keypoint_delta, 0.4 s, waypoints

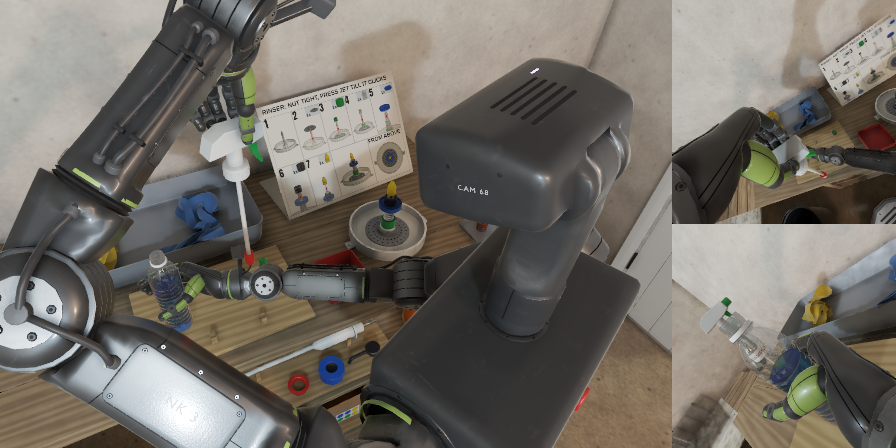R -347 767 598, -79 14 -60, -61 0 79, 79, tips 15 0 125, 21 94 126, 4 95 126, -12 95 121, -27 96 107. L -124 343 547, 4 100 5, 53 2 -85, 22, tips 18 -27 124, 22 -65 126, 3 -63 125, -12 -61 121, -27 -60 109. Base. Camera 1694, 1 68 73, 100 -1 0

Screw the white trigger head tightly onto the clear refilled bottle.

R498500498497500503502500496t500502500i500498500m500497500r500497500l500499501 L500500500492500513508500487t500469488i499520493m501508497r500505498l500501500 B500500500
